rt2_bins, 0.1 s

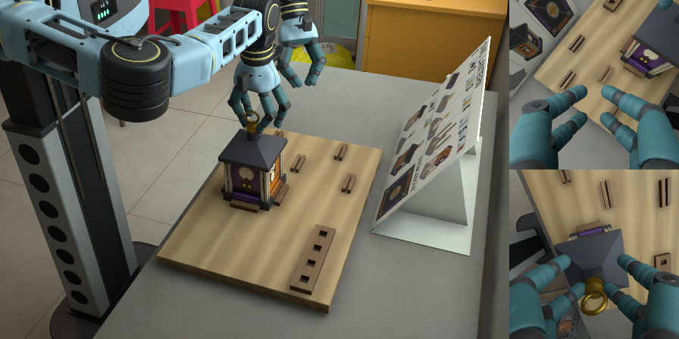R 395 19 200, -1 0 -100, 97 -25 -1, 52, tips 19 -34 131, 19 34 131, -19 17 130, -19 -17 130. L 432 203 198, 29 -41 -87, -82 -57 0, 15, tips 19 15 131, 19 -15 131, -19 -16 131, -19 15 131. Base. Camera 736 -826 798, -30 72 -62, 93 36 -3

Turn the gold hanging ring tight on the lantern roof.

0 130 126 128 127 128 87 136 128 128 128 128 128 128 128 128 128 128 128 128 128 128 128 128 128 128 220 128 128 128 128 128 128 128 128 128 128 128 128 128 128 128
